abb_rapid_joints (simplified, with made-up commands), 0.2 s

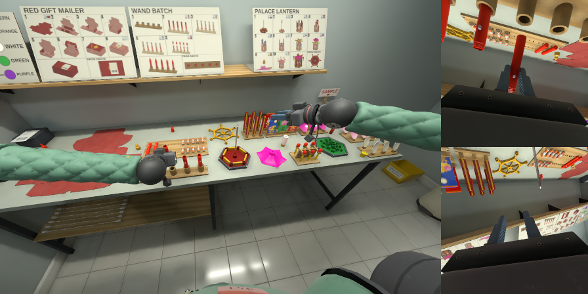R joints 124 87 -125 137 53 -29 42, 649 -330 302, 78 46 -42, -51 86 0, 36. L joints 90 51 -112 140 11 -85 103, 648 156 150, 87 0 -49, 0 100 -1, 19. Torso joints 627. Base. Camera 142 -14 613, 74 -11 -66, -15 -99 0
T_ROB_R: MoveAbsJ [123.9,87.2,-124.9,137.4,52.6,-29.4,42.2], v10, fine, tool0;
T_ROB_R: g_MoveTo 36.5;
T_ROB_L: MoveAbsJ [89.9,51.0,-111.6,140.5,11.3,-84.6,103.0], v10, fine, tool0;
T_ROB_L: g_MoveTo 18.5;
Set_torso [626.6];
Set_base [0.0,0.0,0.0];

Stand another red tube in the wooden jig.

T_ROB_R: MoveAbsJ [123.9,87.2,-124.9,137.5,52.5,-29.4,42.2], v10, fine, tool0;
T_ROB_L: MoveAbsJ [87.6,50.2,-113.0,141.0,4.2,-87.6,104.1], v80, fine, tool0;
T_ROB_L: g_MoveTo 0.0;
